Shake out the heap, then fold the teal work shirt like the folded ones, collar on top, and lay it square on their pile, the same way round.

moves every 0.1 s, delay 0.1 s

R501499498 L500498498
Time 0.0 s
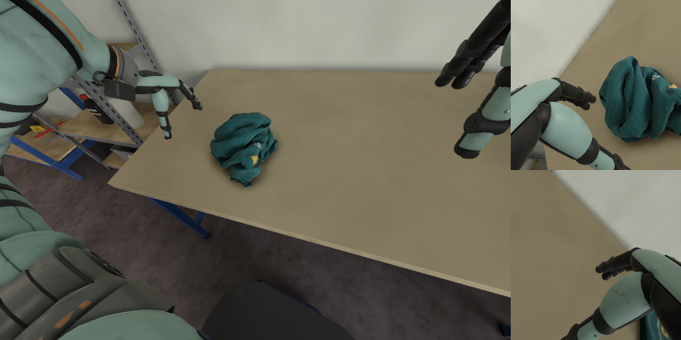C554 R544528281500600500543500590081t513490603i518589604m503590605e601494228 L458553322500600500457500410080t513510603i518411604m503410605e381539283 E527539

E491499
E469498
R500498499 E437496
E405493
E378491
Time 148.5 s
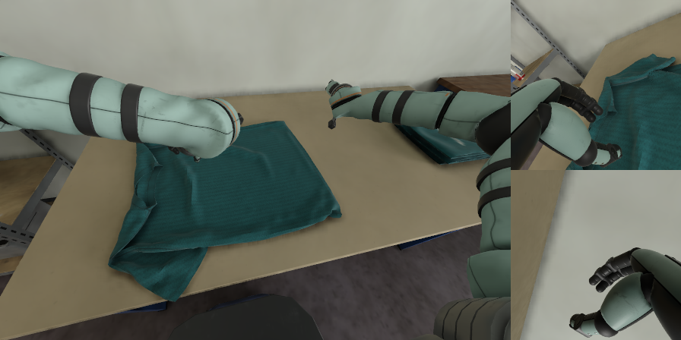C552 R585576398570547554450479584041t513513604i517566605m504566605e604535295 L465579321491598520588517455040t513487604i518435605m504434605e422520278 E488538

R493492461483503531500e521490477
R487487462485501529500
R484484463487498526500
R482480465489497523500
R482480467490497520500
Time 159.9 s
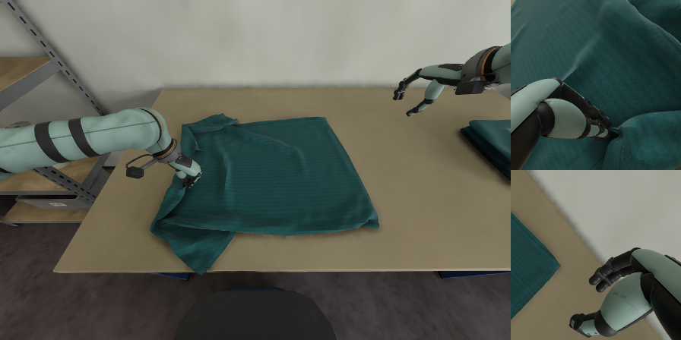C554 R594561342497599517483483597041t513513604i517566605m504566605e630524244 L453607313467594497406467492000t511462605i519456606m504464603e387546273 E500540

L489480498500500490500
L486482498501499488500
L483485498501499487500
L480488497500500487500
L479490497501500487500
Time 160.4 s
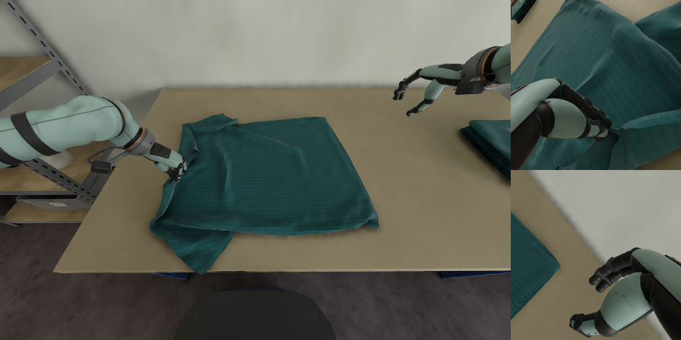C554 R594561342497598517483483597041t513513604i517566605m504566605e630524244 L447598313486599499401486491000t511462605i519456606m504464603e379543262 E500540

L479493498501500489500
L481495498501500491500
L485497498501500493500
L490499498500500495500
L495499499500500497500
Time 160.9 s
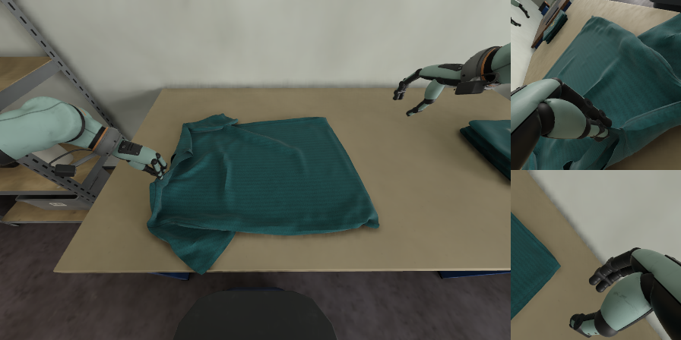C554 R594561342497598517483483597041t513513604i517566605m504566605e630524244 L437595312506600501401506491000t511462605i519456606m504464603e374541251 E500540

hold
hold
hold
hold
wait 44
L495499499500500499500
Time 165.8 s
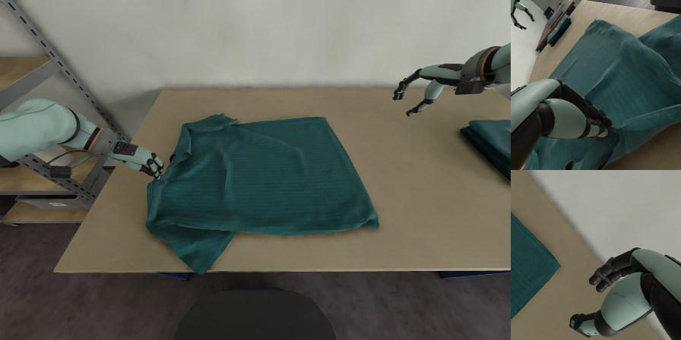C554 R594561342497599517483483597041t513513604i517566605m504566605e630524244 L436595312508600501401508491000t511462605i519456606m504464603e373541250 E500540

L490499499500500498500
L486500498500500496500
L482501498500500494500e498497494
L479503499501500493500e498499493
Re499501504 L478505500501500493500e497513494
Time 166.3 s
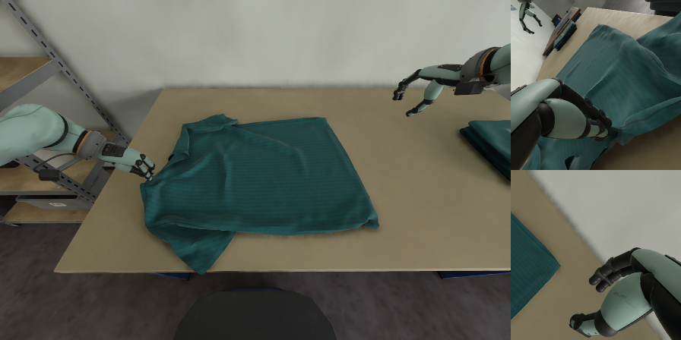C554 R594561342497598517483483597041t513513604i517566605m504566605e630524245 L429596312516599501402516491000t511462605i519456606m504464603e372540247 E500540

L479508501500500492500e496533494
L479511501500500491500e497543494
L481515501501500492500e499541494
L485518501501500494500e502536498
L489518501500500495500e503528499
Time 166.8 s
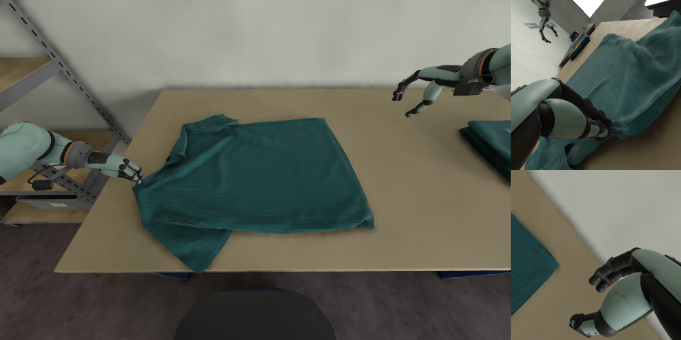C554 R594561342497599517483483597041t513513604i517566605m504566605e631524245 L419603313531595503405531491000t511462605i519456606m504464603e371555242 E500540

L493516501500500496500e504522501
L496512501500500497500e504518502
L498509500500500498500
hold
L500500499
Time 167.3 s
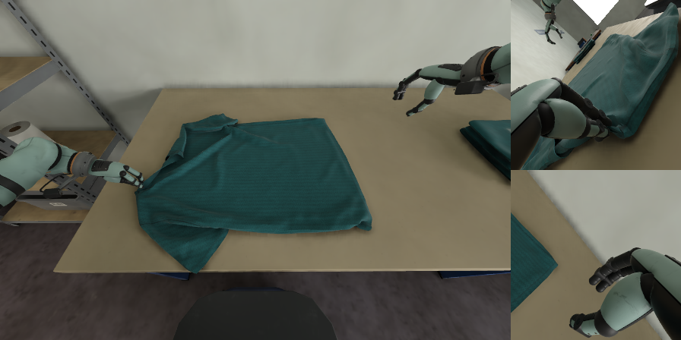C554 R594561342497599517483483597041t513513604i517566605m504566605e630524244 L416610314537593502408537491000t511462605i519456606m504464603e372566242 E500540

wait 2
Lt506467482i496523488m500505497
Lt503487493i498505497m500492501
Lt502512500i499488500m499477504
Lt501519500i499483500m500474503
Lt501523500i498480498m500478502
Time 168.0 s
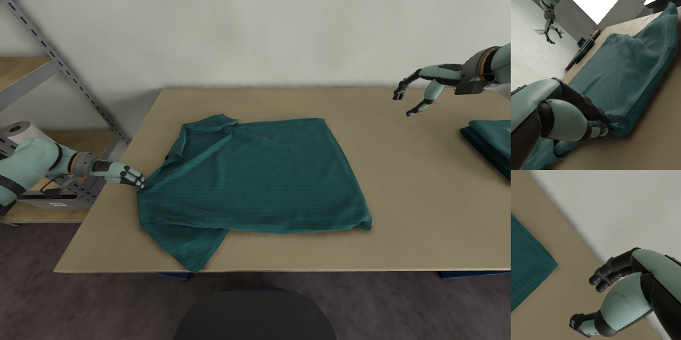C554 R594561342497599517483483597041t513513604i517566605m504566605e630524245 L416611314537593503407537491000t512461604i519452606m504459603e372566242 E500540

Lt500520499m499489499
L500498499t500510500i499494499m499496499
Lt500504500
hold
Lt500499500i500501500
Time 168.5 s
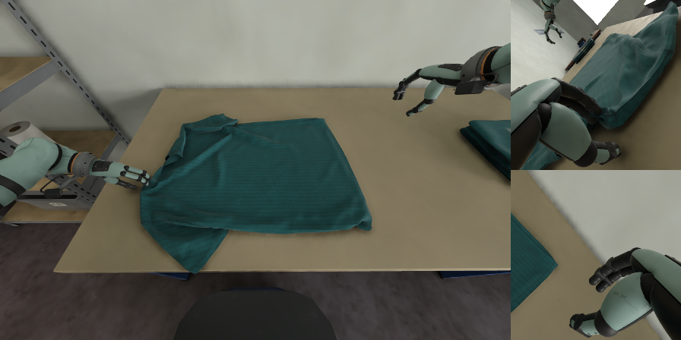C554 R594561342497599517483483597041t513513604i517566605m504566605e630524245 L416611314537593502407537491037t513485604i517435605m503436605e372566242 E500540

Li500501500
Li500502500
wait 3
L499493499500500502500
L498487499500500505500e499495500
L498481499500500508500e499492500
L498476500500499511500e498485502
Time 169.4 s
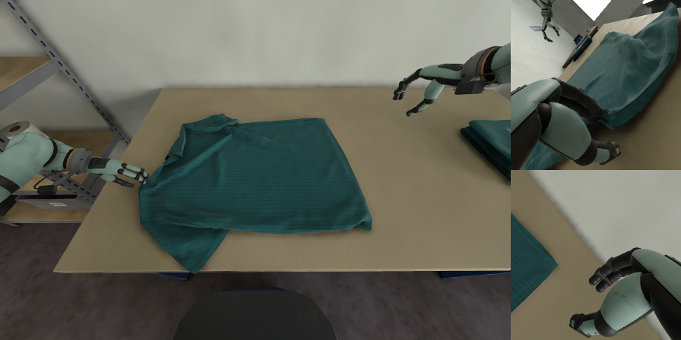C554 R594561342497599517483483597041t513513604i517566605m504566605e631524244 L415607314532595502406532491036t513485604i517436605m503436605e372565242 E500540

L500474501500499513500
L504475503499498514500
L509475510498497514500
L514477516498497514500
L517481520498498513500
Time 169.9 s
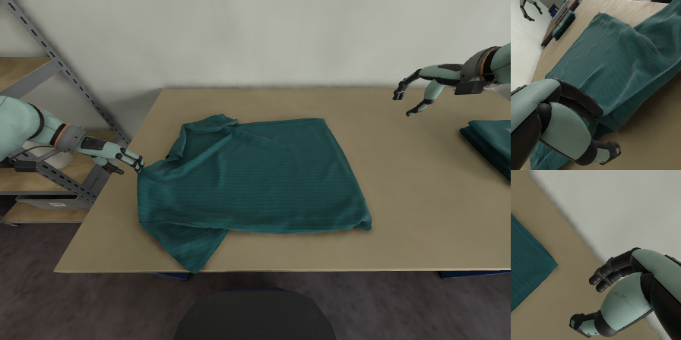C554 R594561342497599517483483597041t513513604i517566605m504566605e630524245 L416595318507600501401507487036t513485604i517436605m503436605e372555245 E500540

L519484522499498511500
L520487523499497510500
L520490522499498509500
L519492520500499508500
L518494518500499507500
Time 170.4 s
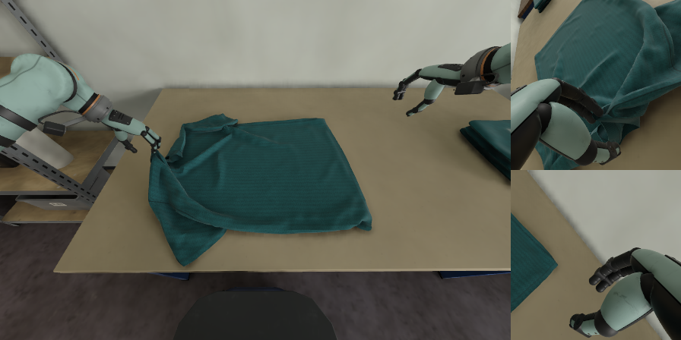C554 R594561342497599517483483597041t513513604i517566605m504566605e630524244 L426588330486599497402486484036t513485604i517436605m503436605e380553263 E500540

L514496514500498505500
L510497509501499503500
L505498504
hold
L500499499500500500500
